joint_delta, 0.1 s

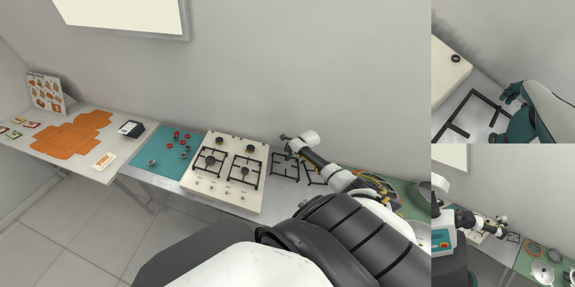R joints -9 56 75 41 -50 40, 337 -647 70, -12 11 -99, 72 -68 -16, 62, tips 15 9 124, 24 85 125, 7 86 125, -10 40 66, -21 39 59. Torso joints 460. Base. Head -26 49. Camera 60 -41 760, 59 -28 -75, -44 -90 0

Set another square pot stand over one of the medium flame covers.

R506493491497502492501t500500500i500500500m500500500l500500500 B500500500
